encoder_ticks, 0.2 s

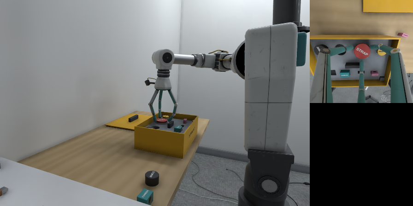R joints 99 71 -91 118 -90 91 -17, 430 -286 95, 2 -2 -100, -45 -89 1, 63, tips 0 -37 200, 33 19 200, -33 20 199. Torso joints 285. Base. Camera 79 539 343, 42 -89 -19, -90 -43 2
3170,2859,1011,3389,1021,3089,1858,63,0,-37,200,33,19,200,-33,20,199,285,0,0,2048

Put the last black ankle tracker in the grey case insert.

3192,2822,1035,3412,1054,3123,1924,63,0,-37,200,33,19,200,-33,19,200,285,0,0,2048
